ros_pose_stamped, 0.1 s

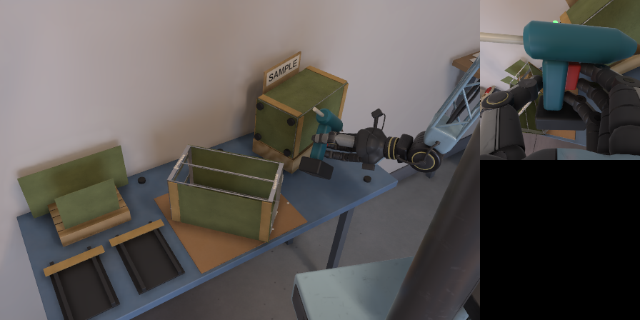R 671 -17 214, 64 70 -31, 39 -65 -65, 53, tips 0 -39 176, 30 38 178, 0 38 178, -30 16 178. Base. Camera -243 426 986, 74 -16 -65, -19 -98 3
pose: {position: {x: 0.6712, y: -0.0171, z: 0.2137}, orientation: {x: -0.808, y: -0.028, z: -0.413, w: 0.419}}
gripper: {position: 0.0532}
thumb: {thumb_x: 0.0000, thumb_y: -0.0388, thumb_z: 0.1756}
index: {index_x: 0.0303, index_y: 0.0383, index_z: 0.1783}
middle: {middle_x: 0.0000, middle_y: 0.0377, middle_z: 0.1777}
ring: {ring_x: -0.0303, ring_y: 0.0164, ring_z: 0.1784}
base: {forward: 0.0000, left: 0.0000, turn_left: 0.000}

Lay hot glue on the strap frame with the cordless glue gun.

pose: {position: {x: 0.6973, y: -0.0387, z: 0.1848}, orientation: {x: -0.801, y: -0.033, z: -0.499, w: 0.327}}
gripper: {position: 0.0379}
thumb: {thumb_x: 0.0000, thumb_y: -0.0289, thumb_z: 0.1736}
index: {index_x: 0.0303, index_y: 0.0322, index_z: 0.1773}
middle: {middle_x: 0.0000, middle_y: 0.0331, middle_z: 0.1768}
ring: {ring_x: -0.0303, ring_y: 0.0029, ring_z: 0.1731}
base: {forward: -0.0002, left: 0.0000, turn_left: 0.000}
